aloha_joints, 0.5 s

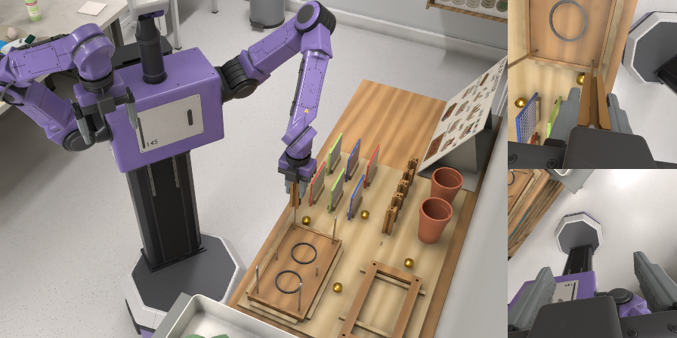R joints 170 28 51 75 41 -159 107, 374 -200 600, 0 0 -100, 0 -100 0, 94. L joints 159 43 19 124 -36 -71 8, 414 256 211, 0 0 -100, -80 -60 0, 30. Torso joints 761. Base. Camera 1375 -339 1454, -63 30 -72, 45 89 -1
[2.778, 0.746, 0.325, 2.169, -0.628, -1.232, 0.137, 0.32, 2.959, 0.490, 0.881, 1.316, 0.710, -2.779, 1.868, 1.00, 0.761, 0.000, 0.000, 0.000]

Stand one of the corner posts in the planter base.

[2.649, 0.744, 0.317, 2.178, -0.781, -1.103, 0.158, 0.00, 2.959, 0.488, 0.879, 1.313, 0.714, -2.781, 1.868, 1.00, 0.760, 0.000, 0.000, 0.000]
